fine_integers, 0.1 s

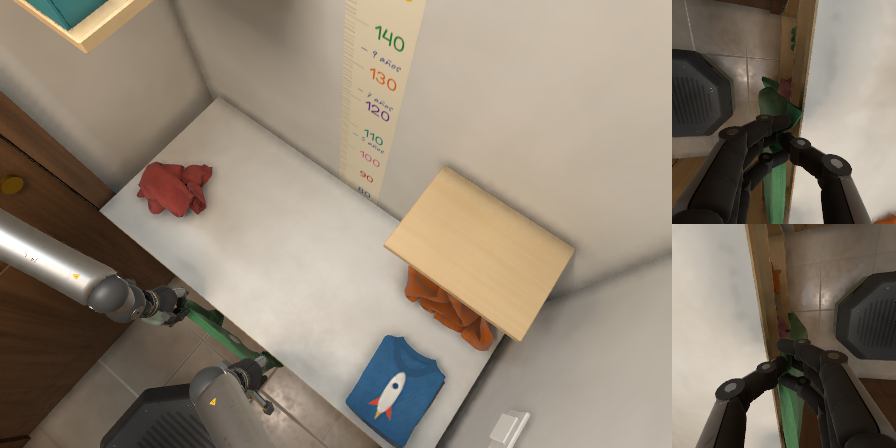R 476 -128 71, 21 0 -98, -98 0 -21, 0, tips 0 -4 142, 23 1 144, 0 13 148, -23 1 144. L 475 134 72, 20 -1 -98, 98 0 20, 0, tips 0 4 142, 23 -2 144, 0 -14 148, -23 0 143. Base. Camera 563 -292 1176, 28 21 -94, 62 -79 1
47553,-12820,7101,-21095,21114,-2137,0,0,-437,14242,2303,111,14355,0,1253,14830,-2303,129,14401,47491,13449,7189,21139,21053,2092,0,0,367,14241,2303,-235,14368,0,-1377,14836,-2303,-14,14338,0,0,0

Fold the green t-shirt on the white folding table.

48777,-12753,6080,-21057,21065,-2215,0,0,162,13924,2303,115,14352,0,112,14359,-2303,37,14366,48739,13568,6060,21089,20994,2151,47,0,-204,13900,2303,-206,14354,0,-167,14367,-2303,-128,14406,13,0,1
